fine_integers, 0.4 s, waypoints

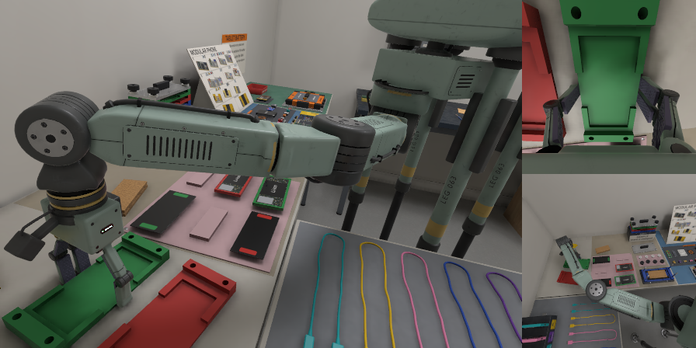R 903 85 8, 0 0 -100, 59 -81 0, 92. Base. Camera 867 466 381, -45 -76 -46, -88 47 9
90291,8516,797,29862,9756,8,9160,0,0,0

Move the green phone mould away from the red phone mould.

90253,8508,693,29844,9827,14,10697,1,-12,-3
